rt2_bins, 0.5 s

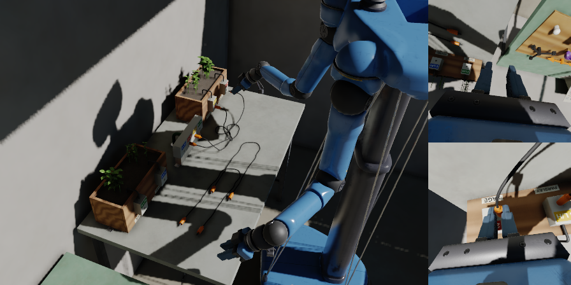R 460 -622 102, 62 -17 -76, 27 96 0, 14. L 412 438 168, 70 -10 -71, 14 99 0, 30. Base. Camera 357 1228 1350, 9 -75 -66, -99 -12 1

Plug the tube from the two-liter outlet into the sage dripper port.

0 139 105 117 128 128 128 254 128 128 128 128 128 128 174 128 128 128
